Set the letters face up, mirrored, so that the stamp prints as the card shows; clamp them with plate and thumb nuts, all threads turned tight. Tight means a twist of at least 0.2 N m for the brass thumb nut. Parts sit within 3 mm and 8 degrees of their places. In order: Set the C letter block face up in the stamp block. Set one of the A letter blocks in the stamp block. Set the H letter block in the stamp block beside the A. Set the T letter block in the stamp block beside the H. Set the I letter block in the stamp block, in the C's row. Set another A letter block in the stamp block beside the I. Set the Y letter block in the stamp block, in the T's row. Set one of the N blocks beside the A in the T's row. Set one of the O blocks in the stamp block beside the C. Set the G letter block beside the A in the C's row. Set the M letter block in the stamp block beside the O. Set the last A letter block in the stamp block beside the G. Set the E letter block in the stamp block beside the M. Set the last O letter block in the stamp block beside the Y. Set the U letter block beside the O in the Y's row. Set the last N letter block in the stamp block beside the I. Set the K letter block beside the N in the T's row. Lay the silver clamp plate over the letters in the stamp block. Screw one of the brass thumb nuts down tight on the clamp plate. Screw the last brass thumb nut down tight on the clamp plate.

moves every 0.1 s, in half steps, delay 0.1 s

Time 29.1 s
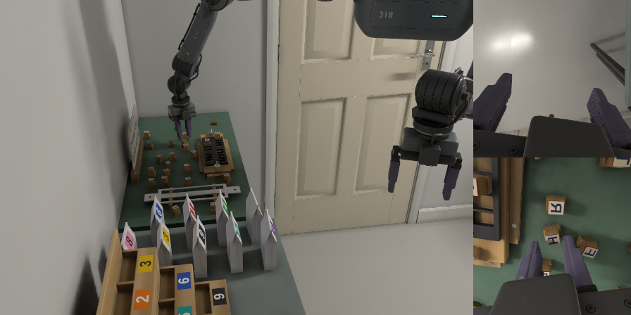C529 R445682620500600500412500453028e485547603 L591623429500600500405500530094e645598495

R499506502
R496518502
R497524500
R497522500
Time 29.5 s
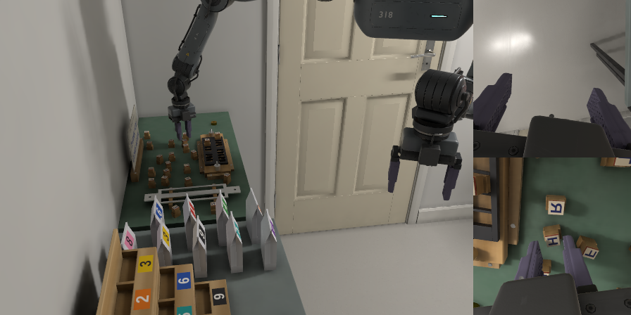C529 R445684620500600500412500453028e486549603 L591623429500600500405500530094e645599495

R498514499
hold
hold
R498500499500498500481
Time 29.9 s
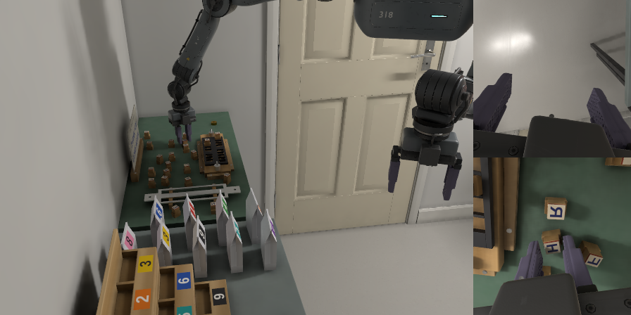C529 R445687620500600500412500453028e487553604 L591623429500600500405500530094e645598495

hold
R500500500500500500500
hold
hold
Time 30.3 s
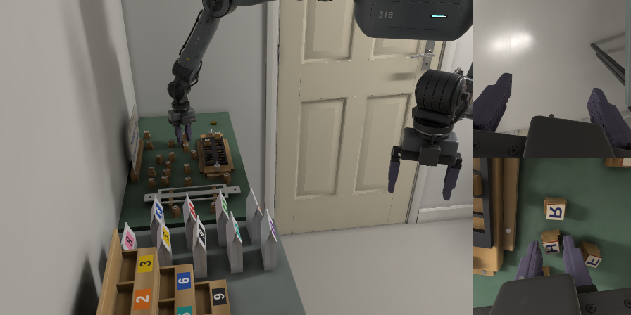C529 R445687620500600500412500453023e487553604 L591623429500600500405500530094e645599495

hold
R500496500
R500482500
R500468500
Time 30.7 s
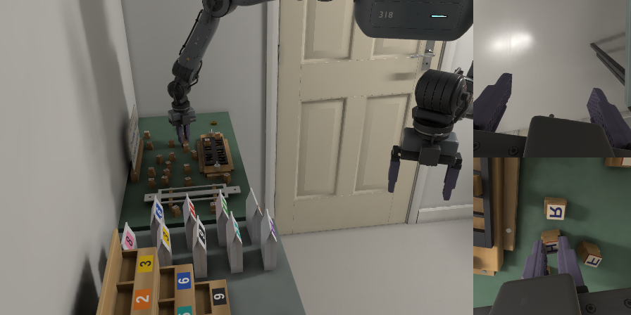C529 R445687620500600500412500453017e487553604 L591623429500600500405500530094e645599495

R499458502
R503456500500502500500
R515460496500508500500
R532468493500514500500
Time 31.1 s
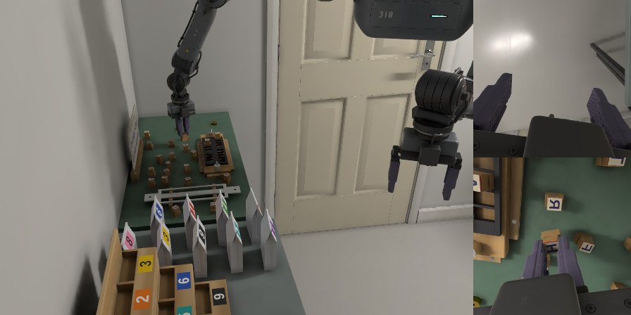C529 R445678620499600500412500453017e484544601 L591623429500600500405500530094e645599495

R554474487498524499500
R572476482498532499500
R576482480500534500500
R567490482501530498500
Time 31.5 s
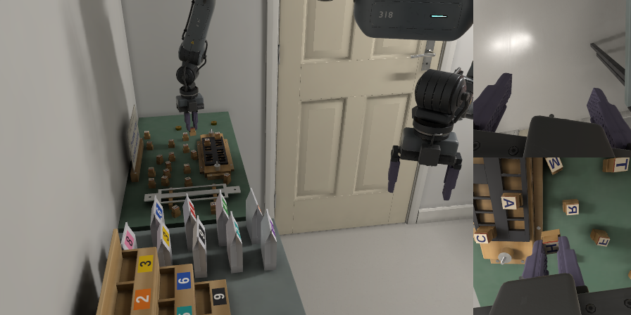C529 R456672618499600500405499469017e482533595 L591623429500600500405500530094e645599495

R549500486500522497500
R530506492498514499500
R515506496500506500500
hold
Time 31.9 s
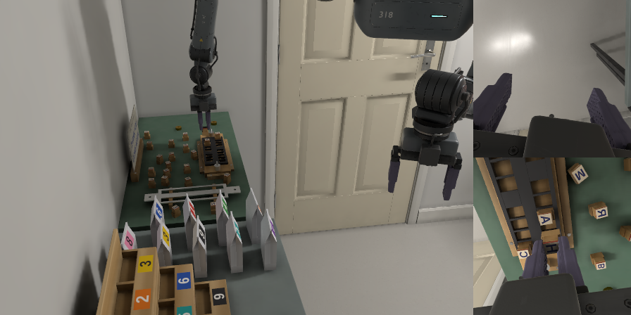C529 R467671614500600500401500486017e482530593 L591623429500600500405500530094e645599495

hold
hold
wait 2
R500502503
hold
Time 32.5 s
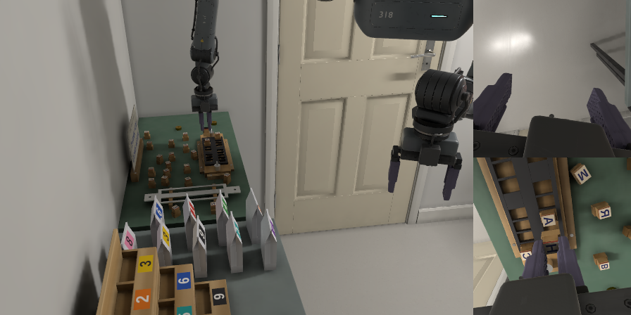C529 R468671614500600500401500487017e482530593 L591623429500600500405500530094e645599495

hold
hold
R500520500488502489500
R501538498480502480500
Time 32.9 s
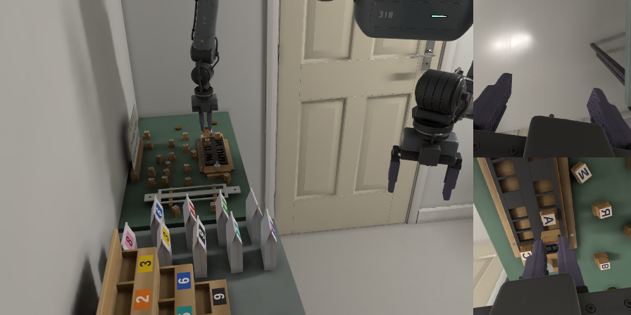C529 R468672615500600500401500487017e482530594 L591623429500600500405500530094e645599495

R503538502480500483500
R499526502485500490500
R494514505492500494500
R491506506498500499500
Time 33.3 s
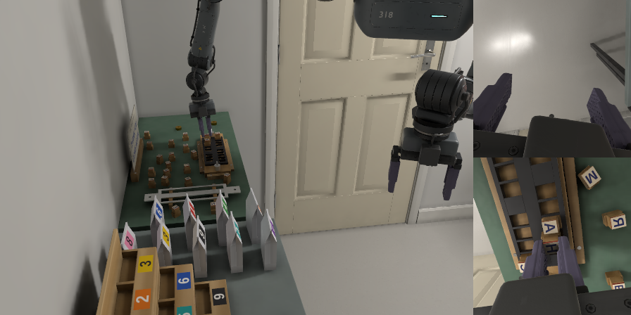C529 R468679615512598486401510487017e484541601 L591623429500600500405500530094e645599495

R493504503507500505500
R498508499510500510500
R503508495517500517500
R506506492522500521500
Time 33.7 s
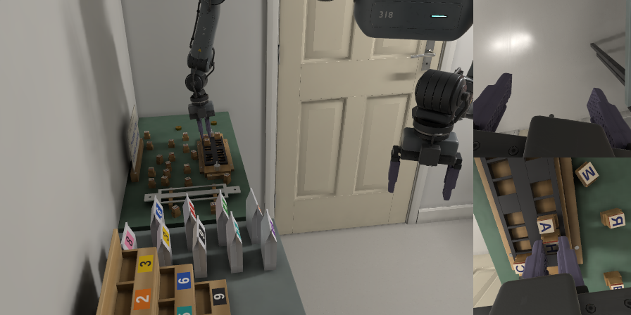C529 R467681615510599489401508487017e484541601 L591623429500600500405500530094e645598495

R505502493515500513500
R503500495505500503500
hold
hold
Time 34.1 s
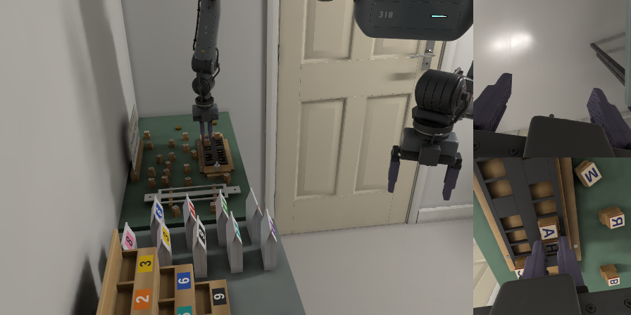C529 R468681615500600500401500487017e483538599 L591623429500600500405500530094e645599495

R501500498498500499511
hold
hold
hold
R500498500
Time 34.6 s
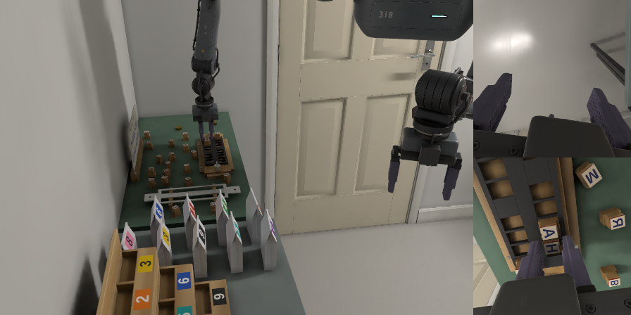C529 R468681614500600500401500487027e483538599 L591623429500600500405500530094e645599495

R500484500
R498470499
R487468493
R472476485500496500500
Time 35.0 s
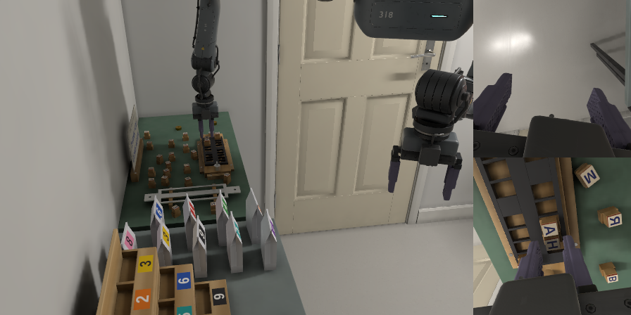C529 R468678614500600500401500487028e482535597 L591623429500600500405500530094e645598495

R449488468500494500500
R429500454500492500500
R418508446500490500500
R418514446500490500500
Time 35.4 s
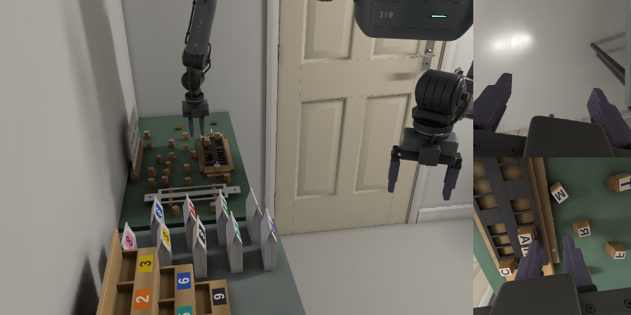C529 R457675608500600500401500483028e482534595 L591623429500600500405500530094e645599495

R423518450502490501500
R433522457502492501500
R452522471500494500500
R473522483500496500500
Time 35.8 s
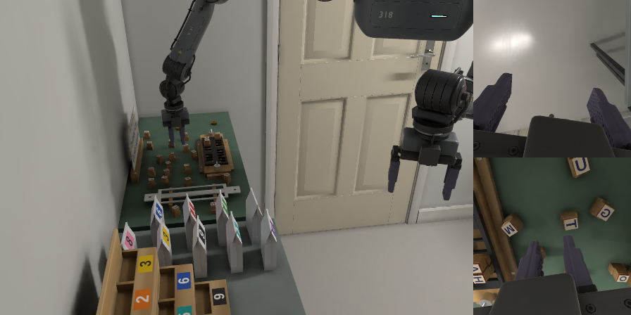C529 R440679597500600500403500476028e483545599 L591623429500600500405500530094e645599495

R489514492
hold
hold
hold
